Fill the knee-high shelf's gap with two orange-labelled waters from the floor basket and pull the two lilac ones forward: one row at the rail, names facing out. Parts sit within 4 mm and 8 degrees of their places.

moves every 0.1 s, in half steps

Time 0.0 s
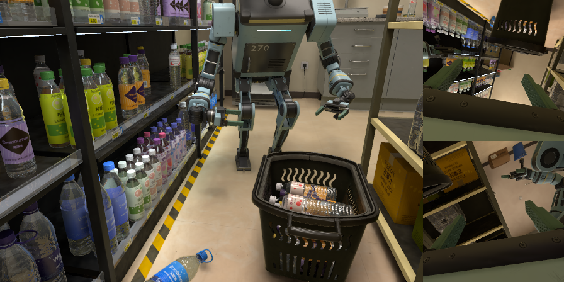C521 R535600593600509502499484599110e491576666 L647608620432525432571499429110e677548720

hold
E490496
E466487
E433474
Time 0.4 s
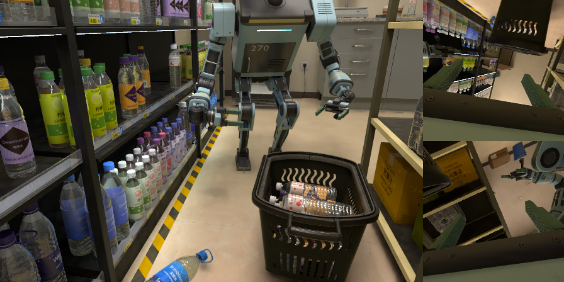C521 R535600593600509502499484599110e491576666 L647608620432525432571499429110e677548720

E401461
E382454
E378452
E392458
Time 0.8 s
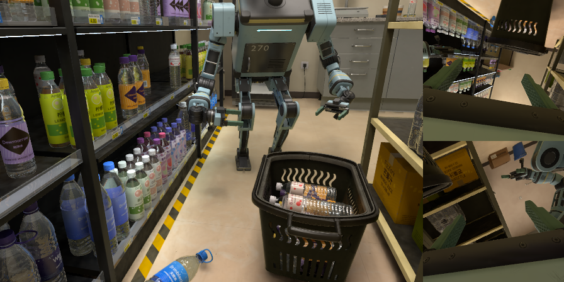C521 R535600593600509502499484599110e491576666 L647608620432525432571499429110e677548720

E422469
hold
hold
hold
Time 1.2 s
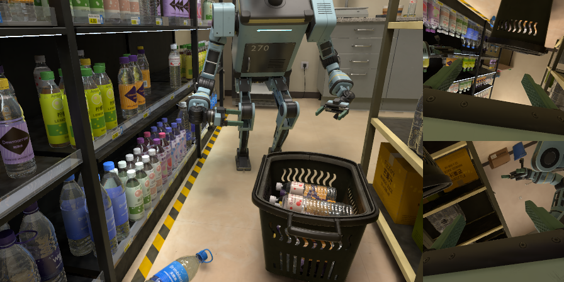C521 R535600593600509502499484599110e491576666 L647608620432525432571499429110e677548720

hold
hold
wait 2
Re487496501
Re463488500
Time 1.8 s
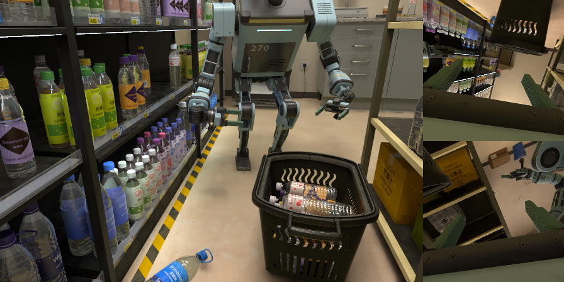C521 R535600593600509502499484599110e490575666 L647608620432525432571499429110e677548720

Re445482498
Re439478497
Re440474493
Re443472489
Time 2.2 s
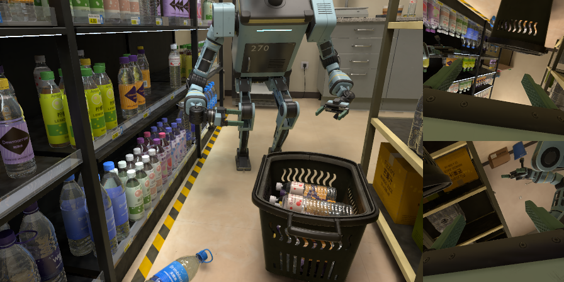C521 R535600593600509503499484599110e478571665 L647608620432525432571499429110e678548720

R500500500500500500500
hold
hold
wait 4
R505498497502502498500
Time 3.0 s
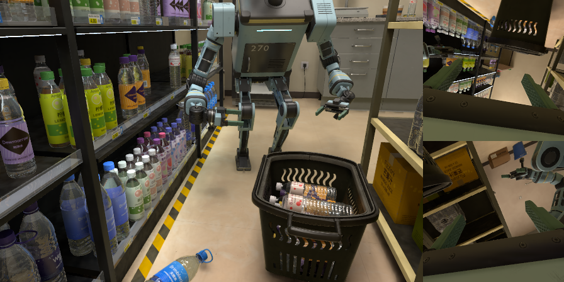C521 R535600593600509502499484599110e478571665 L647608620432525432571499429110e677548720

R514494493505506497500
R523490489507508495500e503502505
R528484484512512492500e501500504
R533478479516514491500e507502506
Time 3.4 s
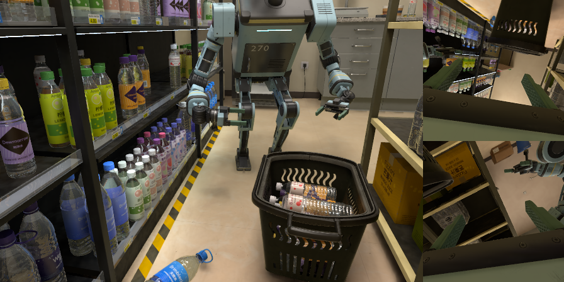C521 R539598591600505497504478597110e479571666 L647608620432525432571499429110e678548720

R542474478519516488500e512504509
R547468473524520485500e514506511
R550464470529524480500e515506514
R552458470532524476500e517506514
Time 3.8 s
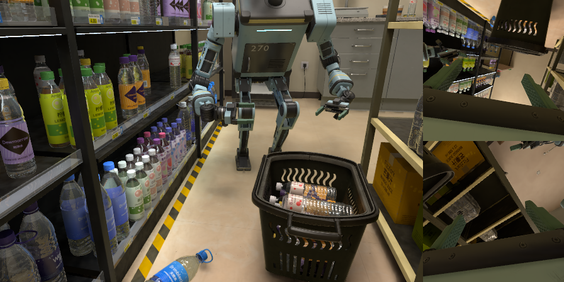C521 R549591585598496482514460590110e482573668 L647608620432525432571499429110e678548720

R552454470537524473500e519506514
R550448470541524470500e521506517
R548446470547524465500e523506517
R543446471550524460500e525506518
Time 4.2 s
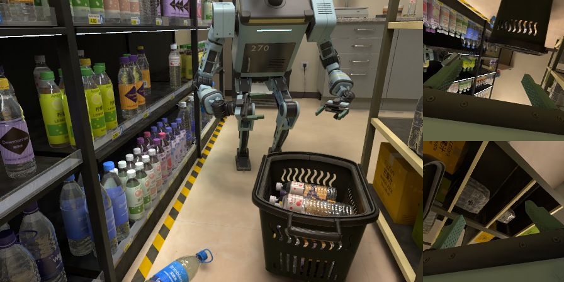C521 R560580579591483462516431570110e486574671 L647608620432525432571499429110e677548720

R539448474553524456500e524506520
R536450477557522453500
R531454480560518452500
R526458483563516448500
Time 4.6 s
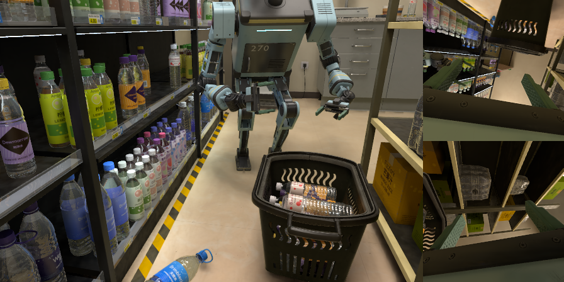C521 R568569573576475439495406533110e492575675 L647608620432525432571499429110e677548720

R523466491563514448500
R521472496563514446500
R520480500563512446500
R521486507563508448500
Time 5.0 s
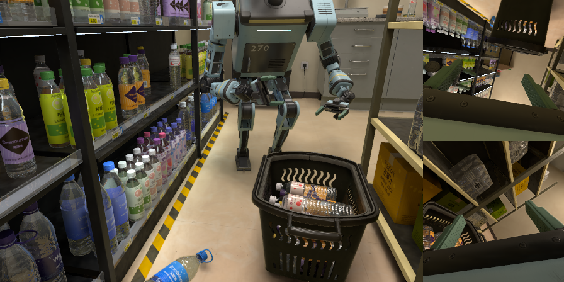C521 R573563572559481422457410489110e498576679 L647608620432525432571499429110e678548720

R520492513560506452500
R520496519557506453500e525500518
R522498523557506455500e523500517
R523500528554506459500e519498514
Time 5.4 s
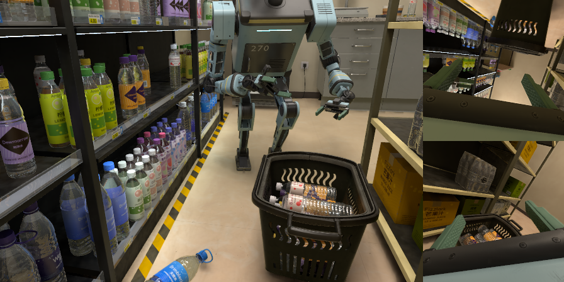C521 R578562576552498415429443458110e502576683 L647608620432525432571499429110e678548720

R522502529549504464500e518498512
R520502529544502469500e516498512
R518502529539502472500e514500509
R517500526532502476500e510500508
